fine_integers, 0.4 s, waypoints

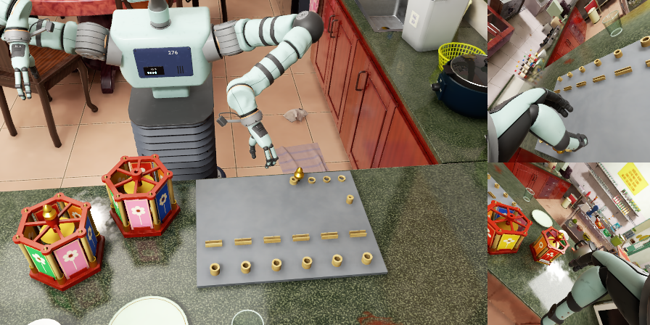R 387 -340 354, 0 0 -100, 100 0 0, 81, tips 13 -10 103, 18 89 104, 3 90 105. L 521 288 152, 1 -1 -100, -76 -65 0, 43, tips 13 -11 105, 18 -67 105, 3 -68 105. Base. Camera 1476 159 1036, -73 6 -68, 8 100 0
38660,-33961,35382,-22202,-22226,30,8060,1262,-1035,10330,1783,8898,10428,339,8962,10528,52145,28840,15197,28551,-13076,172,4346,1292,-1147,10471,1774,-6735,10508,312,-6769,10507,0,0,0

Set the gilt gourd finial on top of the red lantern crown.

38643,-33885,35429,-22209,-22236,23,8060,1258,-1031,10331,1785,8896,10429,337,8961,10529,48131,41248,9528,29756,-10078,111,4335,1306,-1121,10471,1770,-6755,10509,315,-6779,10505,-10,-4,-1
